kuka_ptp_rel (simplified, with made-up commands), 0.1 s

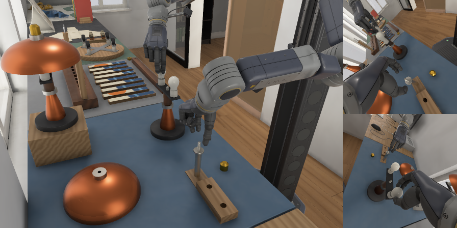R joints 32 58 -87 84 73 -55 -27, 477 0 1009, 0 0 -100, 27 96 0, 27, tips 15 25 124, 24 67 125, 6 67 125, -9 41 57, -21 41 52. L joints 69 42 -70 69 76 -88 -93, 432 310 934, 0 0 -100, -10 99 0, 48, tips 15 -15 125, 23 -78 125, 6 -78 125, -10 -40 66, -21 -39 60. Torso joints 750. Base. Camera 644 876 1348, -20 -84 -51, -97 22 0

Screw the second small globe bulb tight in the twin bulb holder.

R: PTP_REL {A1 0.32, A2 -2.10, A3 -0.31, A4 3.11, A5 -10.61, A6 -1.40, A7 14.38}
R: GRIP(12.3)
L: GRIP(48.2)
